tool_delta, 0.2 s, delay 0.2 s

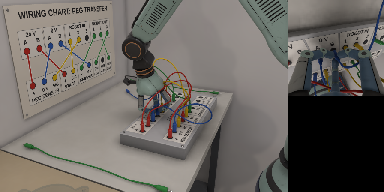R 44 373 838, 27 94 21, 83 -34 45, 12, tips 0 -14 132, 12 6 132, -13 5 132. Base. Camera 436, 0 36 93, 100 1 0

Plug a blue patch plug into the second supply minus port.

R500502502514496495504t500498501i502503501m499504500 B500500500
